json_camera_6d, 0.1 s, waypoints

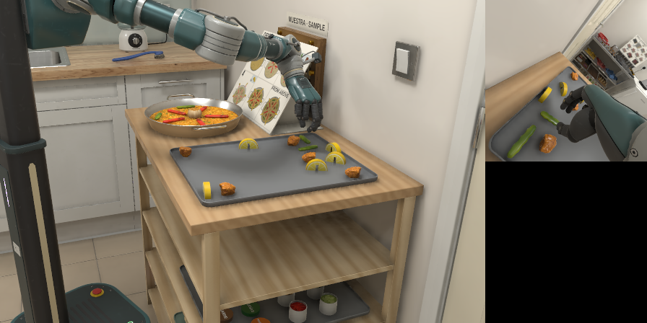R 184 -103 1420, -2 92 38, 51 34 -79, 26, tips 15 26 124, 24 67 126, 7 67 125, -10 40 66, -21 39 59. Base. Camera 519, 1 -92 -38
{"arm": {"position": [0.184, -0.103, 1.420], "rotation": [0.861, -0.179, 0.476, 0.508, 0.337, -0.793], "gripper": 0.026, "thumb": [0.015, 0.026, 0.124], "index": [0.024, 0.067, 0.126], "middle": [0.007, 0.067, 0.125], "ring": [-0.010, 0.040, 0.066], "little": [-0.021, 0.039, 0.059]}, "base": [0.000, 0.000, 0.000]}

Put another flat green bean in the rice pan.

{"arm": {"position": [0.190, -0.103, 1.419], "rotation": [0.874, -0.174, 0.454, 0.486, 0.340, -0.805], "gripper": 0.026, "thumb": [0.015, 0.026, 0.124], "index": [0.024, 0.067, 0.126], "middle": [0.007, 0.067, 0.125], "ring": [-0.010, 0.040, 0.066], "little": [-0.021, 0.039, 0.059]}, "base": [0.000, -0.001, -0.001]}
